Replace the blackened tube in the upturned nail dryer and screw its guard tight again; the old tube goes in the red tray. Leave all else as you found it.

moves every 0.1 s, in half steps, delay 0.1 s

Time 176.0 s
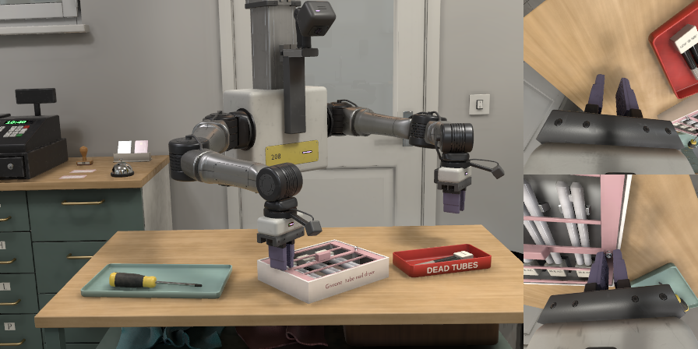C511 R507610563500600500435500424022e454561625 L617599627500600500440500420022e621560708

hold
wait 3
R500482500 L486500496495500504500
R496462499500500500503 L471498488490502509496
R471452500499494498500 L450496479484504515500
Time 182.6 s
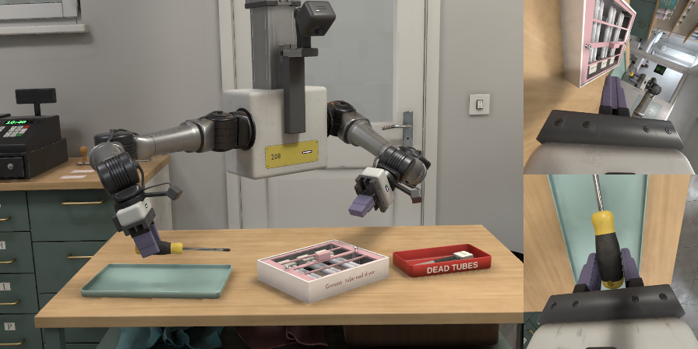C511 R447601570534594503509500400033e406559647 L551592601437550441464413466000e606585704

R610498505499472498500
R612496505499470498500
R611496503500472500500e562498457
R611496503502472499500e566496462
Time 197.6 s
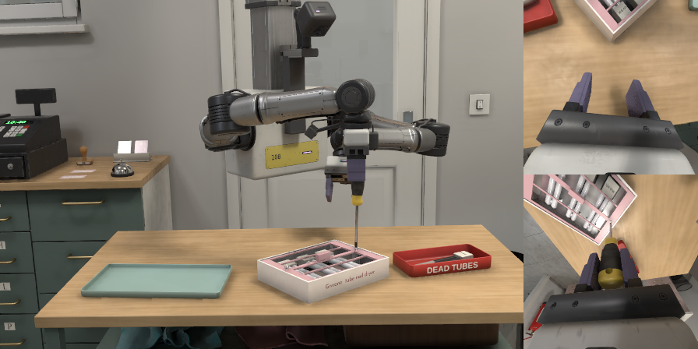C511 R550569590500600500515500599031e479535628 L548592638482577438404500527056e624566711

hold
R500498500
R500492500500494500500
R500490500500456500500
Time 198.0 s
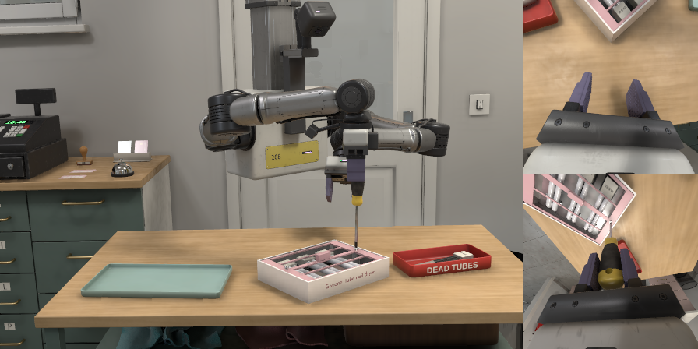C511 R550569590500600500514500599031e479535628 L548593638482577438404500527056e624566711

R500494500500414500500
R500498500500396500500
R501500502500394500500
R501500502500394500500e500498500
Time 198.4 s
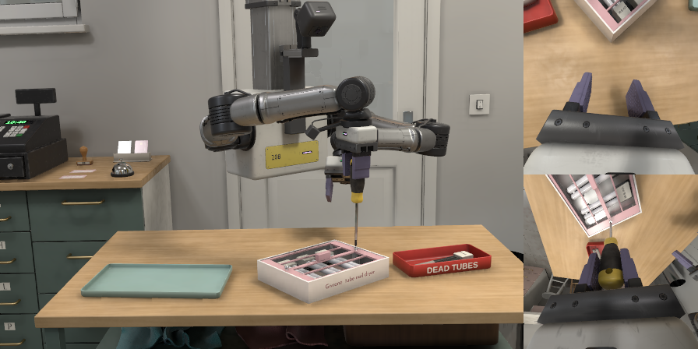C511 R550568590500600500446500584031e479536628 L548592638482577438404500527056e624566711

R500500500500394500500
R500498500500394500500
R500500500500394500500
R500500500499394498500
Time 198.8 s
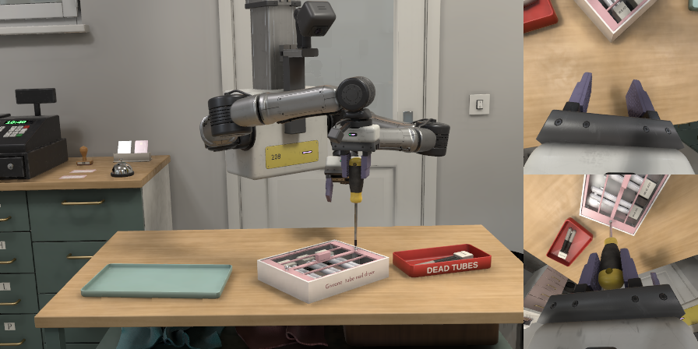C511 R550568590499600500402499520031e479536628 L548592638482577438404500527056e624565711

R500500500500392500500
R498500501500392500500
R500498500500392500500
R500498500500394500500
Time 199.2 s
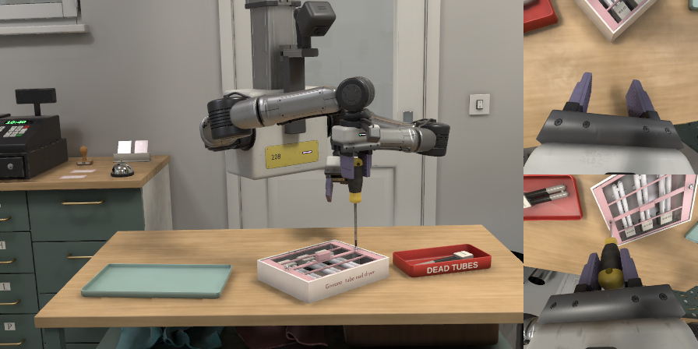C511 R550568590500600500418500443031e479537627 L548592638482577438404500527056e624565711

R500500500500394500500
R499500498502392499500
R498500499502394499500
R500500500500394500500
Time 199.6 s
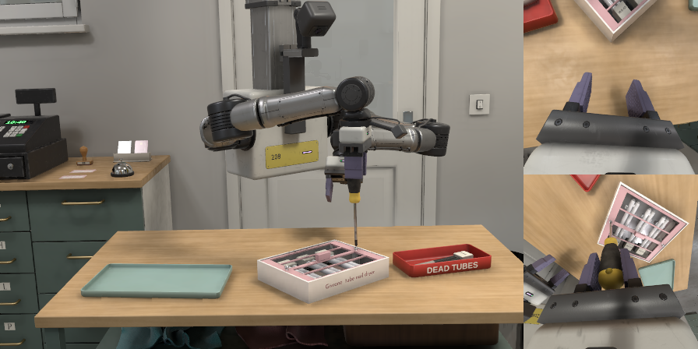C511 R550568590500600500494500400031e479539627 L548592638482577438404500527056e624565711

R500500500500394500500
R500500500500392500500
R499498498500392500500
R499498498500394500500
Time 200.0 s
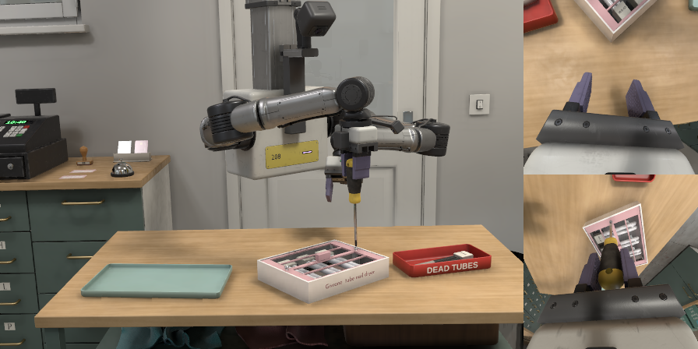C511 R550568590500600500561500420031e479539627 L548592638482577438404500527056e624565711

R500500500500394500500e500496500
R500502500500394500500
R500500500500400500500
R500506500500438500500
